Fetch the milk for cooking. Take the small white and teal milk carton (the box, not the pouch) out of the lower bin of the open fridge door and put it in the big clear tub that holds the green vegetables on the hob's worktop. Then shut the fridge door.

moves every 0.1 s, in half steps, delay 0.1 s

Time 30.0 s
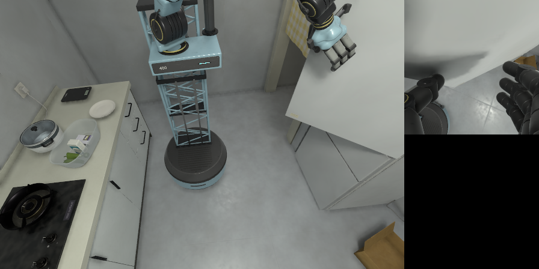C551 R622608434553581524542500409093t500442676i530558678m500558678r470558678e498479444

R561500589
R565498589500502500500
R569498584
R573498582t500498500
R574498576500502498500t500499500e554518542
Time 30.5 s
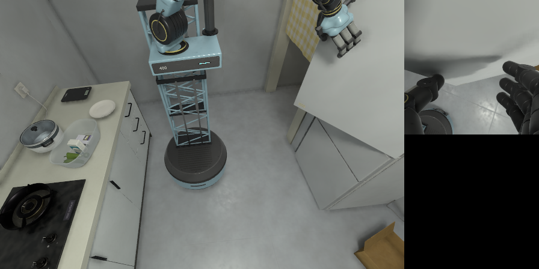C551 R641608458553581524541500409094t500442676i530558678m500558678r470558678e512482455

R577498571e556520543
R577498567e556522542
R576498563
R573498553500502498500
R568498548i500499501
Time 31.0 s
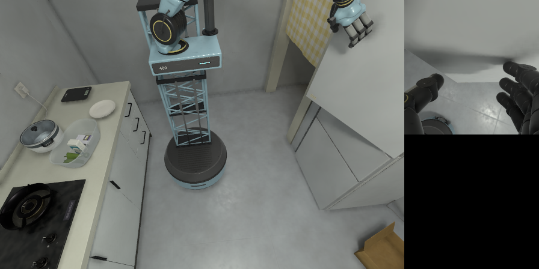C551 R661608475553581524540500408094t500441676i530559678m500558678r470558678e526488465

R564498543
R561498537
R558500531i500499500
R556498529
R554498526500502498500i500500499
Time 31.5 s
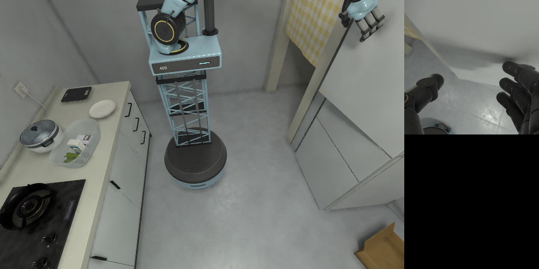C551 R677608484554581523540500408094t500441676i530558679m500558678r470558678e538496472

R547498524
R545498519
R538498515
R532498512
R528500513
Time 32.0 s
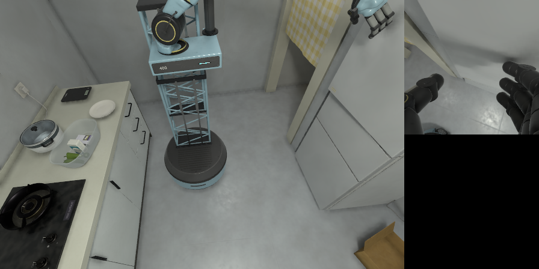C551 R688608489554581523539500408094t500441676i530558678m500558678r470558678e545503477

R524498511
R513498506
hold
hold
hold
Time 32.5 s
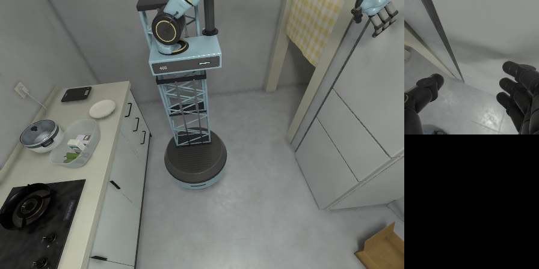C551 R691608490554581523539500408094t500441676i530558678m500558678r470558678e547505478

R500500502
hold
R481500494t500495500i500503500m500503500r500504500
R448500484t500492500i500507500m500507500r500507500
R421498478t500489500i500510500m500510500r500510500
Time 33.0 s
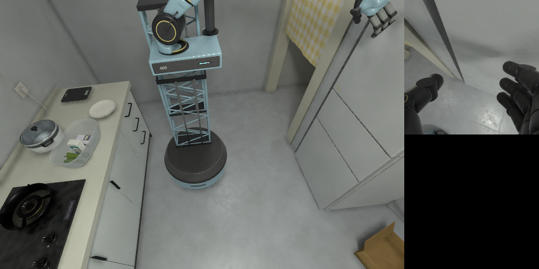C551 R687609489554581523539500408100t500438676i530561678m500561678r470561678e544502477

R412496475t500488500i500511500m500511500r500511500
R414498476t500490500i500509500m500509500r500509500
R416502476500500502500t500493500
R416502476
R414500476
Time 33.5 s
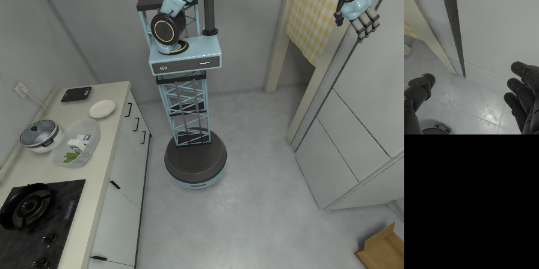C551 R665608484555580523539500408124t500426676i530573678m500572678r470572678e529489470

R433500482500500502500
R467500490
R494500499
hold
hold
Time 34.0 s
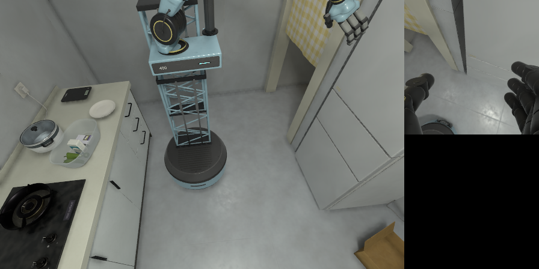C551 R657608481554581523539500408125t500425676i530573678m500573678r470572678e523486468

hold
hold
hold
hold
hold
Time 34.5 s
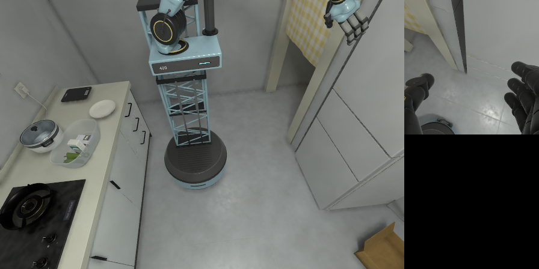C551 R656608481554581523539500408125t500425676i530573678m500573678r470572678e523486468

hold
hold
hold
hold
hold
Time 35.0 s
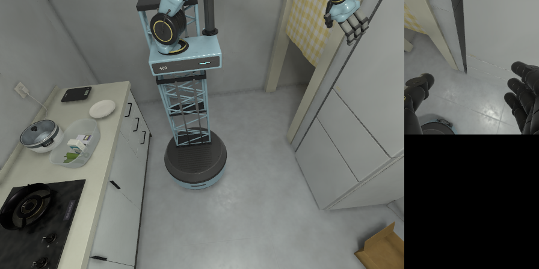C551 R656608481554581523539500408125t500425676i530573678m500573678r470572678e523486468

hold
hold
hold
hold
hold
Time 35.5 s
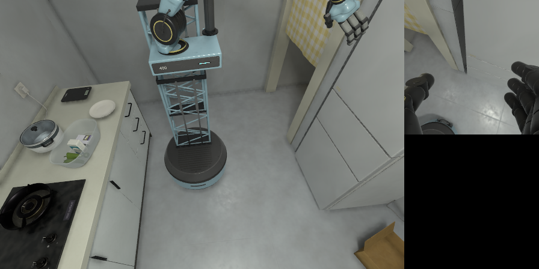C551 R656608481554581523539500408125t500425676i530573678m500573678r470572678e523486468

done
